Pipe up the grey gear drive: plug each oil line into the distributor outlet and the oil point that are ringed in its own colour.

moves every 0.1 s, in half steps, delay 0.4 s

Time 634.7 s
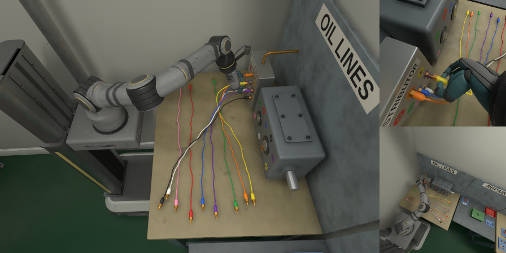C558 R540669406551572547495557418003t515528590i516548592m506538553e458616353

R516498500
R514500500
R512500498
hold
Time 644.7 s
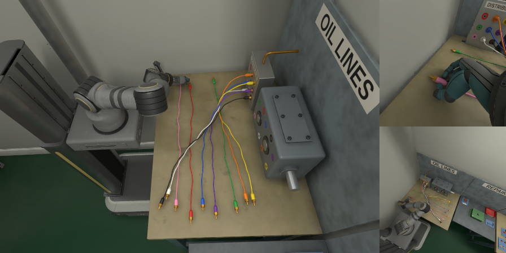C558 R473703446501584554600500499009t515524591i515555592m506536562e461624353

hold
hold
Rt499500501m500500501
hold
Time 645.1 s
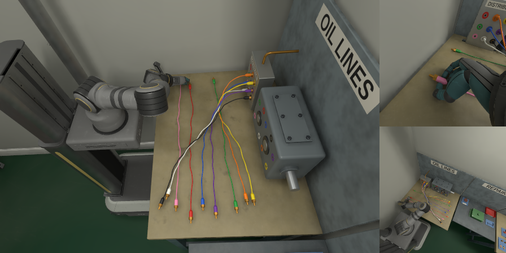C558 R473703446501584554600500499009t515524590i515555591m505536562e461624353

Rt499503501i500497501
Rt499504501i500496501
hold
Rt499503500i500495500
Ri500495500
Rt499502500i500495500
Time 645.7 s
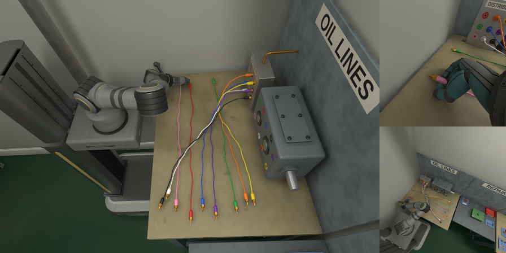C558 R473703446501584554600500499009t515524590i515555591m505537563e461624353

Rt499500499i500497499m500500499
Rt500506497i501493497m500500497
Rt500510495i502490495
Rt500511495i502490495m500500497
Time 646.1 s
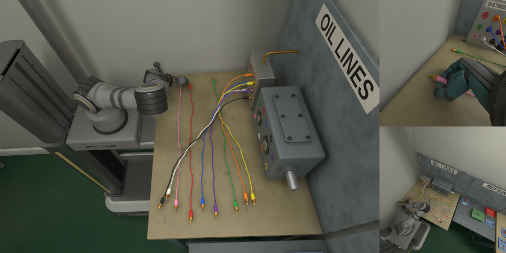C558 R473703446501584554600500499004t515527591i515551592m505537563e461624353

R502500500m500500497
R506486503
R513466504500506500500m500500497
R522442501502524500500
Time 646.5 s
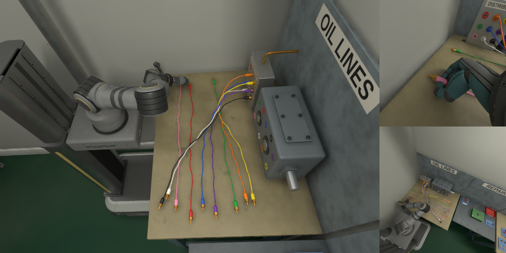C558 R473703446501584554600500499002t515528590i515548591m505537560e461624353

R529428492502542502500t501506497i501494497m500500497
R542428480502556502500t501504498i501496498e495472509
R557434472501562504500m500500498
R574450468501566504500t501505498i501495498m500501498
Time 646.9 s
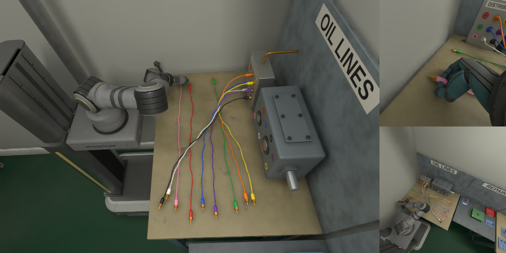C558 R474702446501584554600500499002t515528590i516548591m505537557e461623354

R589462468501568504500t501506498
R595474469500570502500t501505498i500496498e515506534
R599482469500570502500e519514538
R599488469500570502500e520518544
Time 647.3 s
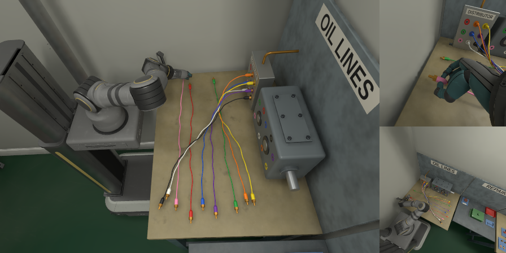C558 R481690444515584553595501470002t515527590i516548591m505537554e460618356

R601492469500568502500e520522546
R601496469500568502500e521526552
R603500470500568502500e521530556
R603504470500570502500e520534562
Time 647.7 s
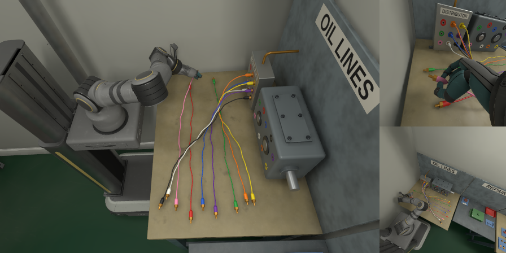C558 R494687440530584546581503441003t515528590i516548591m505538553e461618359

R601508473500570502500i501495498e519540570
R602514475500570502500t501506497i501494497
R600518479500568502500t501508497i501493496
R595524484500564502500t501509496i502492495
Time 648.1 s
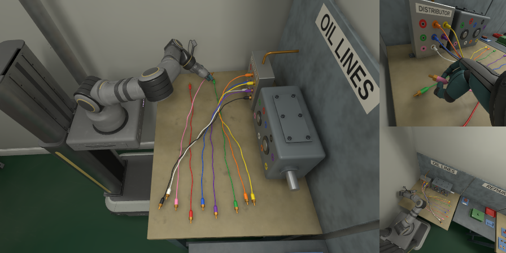C558 R513686434544584530551504414003t515528590i515548591m505538553e465623369

R583526489500554500500t501510496i502491495
R565524491500538500500t501510495i502490495
R548520494
R529512494
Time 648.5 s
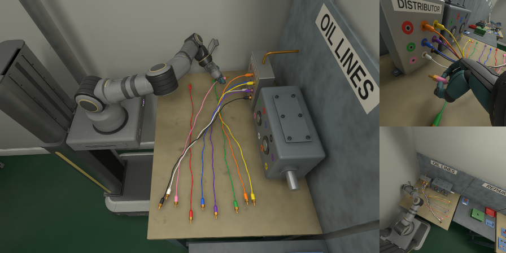C558 R527688430550585515520505402003t515528590i515548591m505538553e467628378

Ri499491495
Rt502506497i498494497
Rt502504498i498496498
hold
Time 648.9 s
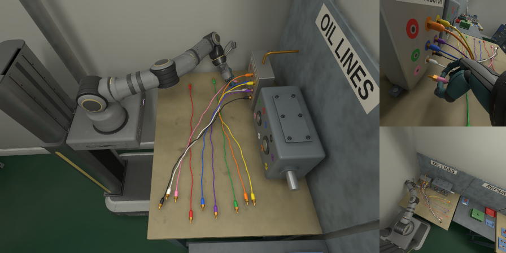C558 R538692429551586502496505400002t515528590i518548591m505538553e467636392

hold
R512498498508502501500
R524498497514504502500
R528498496514504502500
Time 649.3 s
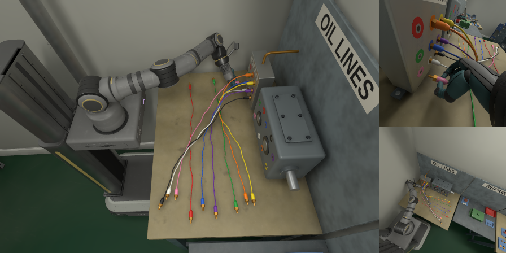C558 R540692429552585502495505400003t515527590i515548591m505538553e466638394

R526498497510502501500
R520498497
R516498498
R514498498
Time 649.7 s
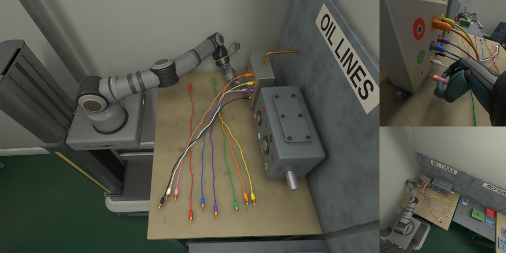C558 R541692429552586504494508400003t515527590i515548591m505538553e466638394

R510498501
R508498499
hold
R504500497t501506498i501495498
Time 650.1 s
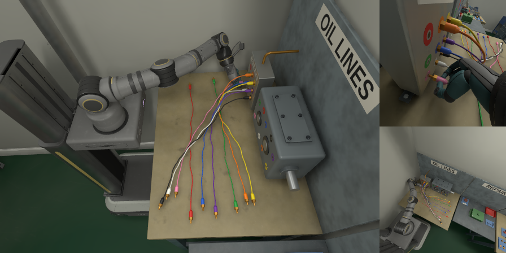C558 R545692428551586507493512401003t515527590i515548591m505538553e466639397

Rt501507498i501494497
Rt501508497i501493496
Rt502509497i502492496
Rt502512495i502489494
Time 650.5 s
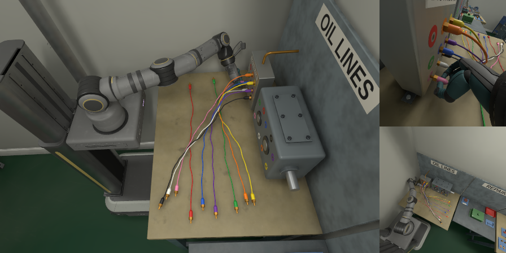C558 R546692429551586507493512401003t515527590i515548591m505538553e465640398

R506500499500496498500t503517491i503484490
R512500498501492494500t503517490i502483489
R516500500501490492500t503518490i501482488
R520500499501490490500
